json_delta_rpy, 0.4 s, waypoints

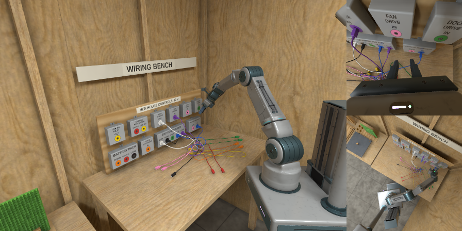R 371 -620 231, 52 -27 -81, -45 -89 1, 31. Base. Camera 445 765 658, 9 -95 -31, -100 -8 -5

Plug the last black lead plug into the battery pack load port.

{"arm": {"position": {"x": 55.8, "y": 149.3, "z": -2.6}, "rotation": {"roll": 0.1, "pitch": 0.2, "yaw": 29.0}}}
